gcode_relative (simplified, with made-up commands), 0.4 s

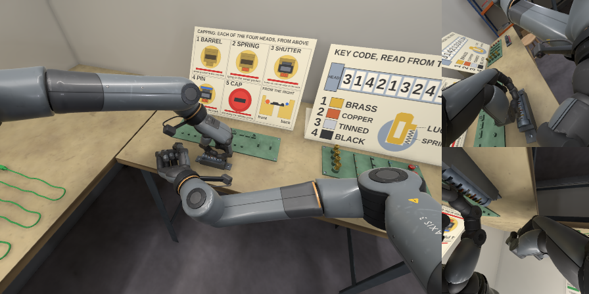R 529 191 918, 81 37 46, 16 61 -78, 0, tips 38 63 102, 25 42 64, 6 40 65, -13 37 59. L 540 58 855, 0 0 -100, 4 100 0, 0, tips 17 -38 108, 24 -51 109, 6 -45 66, -13 -42 59. Base. Head 6 46. Camera 130 8 1322, 69 7 -72, 10 -99 0

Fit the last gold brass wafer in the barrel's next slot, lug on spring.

T2 G91 G1 X0.0 Y0.0 Z0.0 A0.0 B0.0 C0.0 S6.1
T2 M100 (thumb) 0.8 7.2 0.0
T2 M100 (index) 1.2 -10.7 -0.1
T2 M100 (middle) 0.0 0.1 6.5
T2 M100 (ring) 0.0 1.0 6.5
